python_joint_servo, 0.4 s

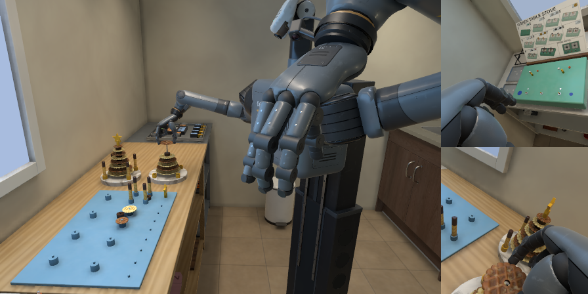R joints -40 56 53 93 97 -73 -20, 289 -668 185, 5 30 -95, 99 -17 0, 38, tips 17 8 124, 27 81 125, 6 44 65, -13 42 58. L joints 80 139 -62 114 -71 72 -160, 393 440 476, 0 0 -100, -94 -34 0, 96, tips 17 13 122, 29 -106 123, 6 -107 125, -18 -107 121. Torso joints 739. Base. Camera 599 706 596, -38 -87 -30, -92 40 1
right.servo_j([-0.693, 0.972, 0.918, 1.624, 1.688, -1.278, -0.352])
right.gripper.move(0.038)
right.move_thumb(0.017, 0.008, 0.124)
right.move_index(0.027, 0.081, 0.125)
right.move_middle(0.006, 0.044, 0.065)
right.move_ring(-0.013, 0.042, 0.058)
left.servo_j([1.399, 2.431, -1.077, 1.985, -1.246, 1.252, -2.794])
left.gripper.move(0.096)
left.move_thumb(0.017, 0.013, 0.122)
left.move_index(0.029, -0.106, 0.123)
left.move_middle(0.006, -0.107, 0.125)
left.move_ring(-0.018, -0.107, 0.121)
torso.move(0.739)
base.move(0.000, 0.000, 0.000)

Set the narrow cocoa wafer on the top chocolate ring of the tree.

right.servo_j([-0.678, 0.960, 0.866, 1.596, 1.681, -1.239, -0.387])
right.gripper.move(0.023)
right.move_thumb(0.018, 0.014, 0.124)
right.move_index(0.027, 0.076, 0.125)
right.move_ring(-0.013, 0.041, 0.059)
left.servo_j([1.399, 2.432, -1.080, 1.989, -1.247, 1.248, -2.791])
torso.move(0.741)
